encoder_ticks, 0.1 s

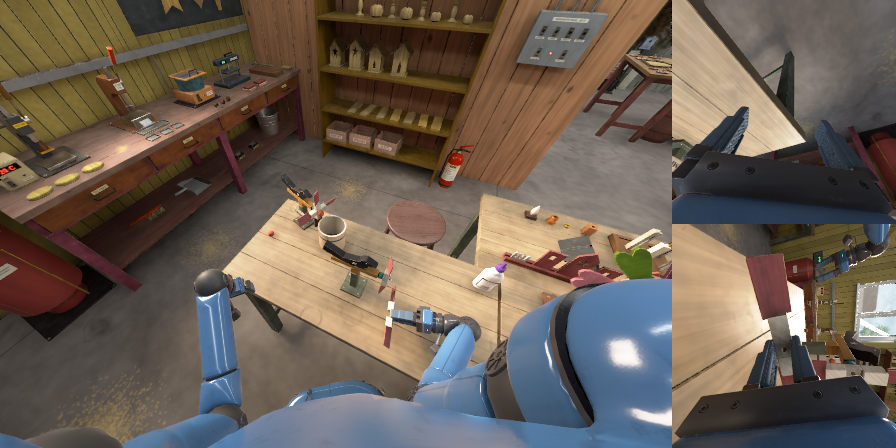R joints 56 -7 80 64 -112 -28, 337 -262 66, 43 86 -27, 9 26 96, 23. L joints 9 0 109 0 -92 3, 490 278 111, 29 4 -96, -20 98 -2, 94. Torso joints 833. Base. Camera 107 -13 877, 64 -11 -76, -17 -99 0
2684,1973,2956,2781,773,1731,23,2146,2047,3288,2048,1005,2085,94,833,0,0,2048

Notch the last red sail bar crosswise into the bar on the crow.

2680,1999,2935,2886,792,1789,14,2146,2047,3288,2048,1005,2086,94,833,0,0,2048
